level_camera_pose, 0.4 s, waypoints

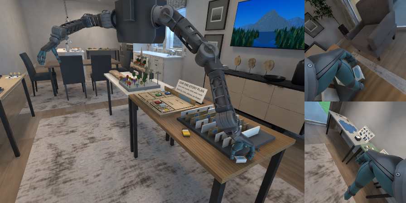R -700 159 1110, 0 100 0, -53 0 -85, 96, tips 15 -12 123, 21 106 124, 4 106 125, -13 107 122. L 437 520 603, 0 100 0, -100 0 -7, 68, tips 15 -5 125, 23 -88 126, 6 -87 126, -10 -40 66. Base. Camera 1366, 1 37 93, 100 -2 0
R325540527500600500447500415096t500500500i500500500m500500500r500500500 L609630401500600500400500493068t500500500i500500500m500500500r500500500 B500500500

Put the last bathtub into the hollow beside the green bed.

L609631401500600500400500493055t500494500i500507500m500508500
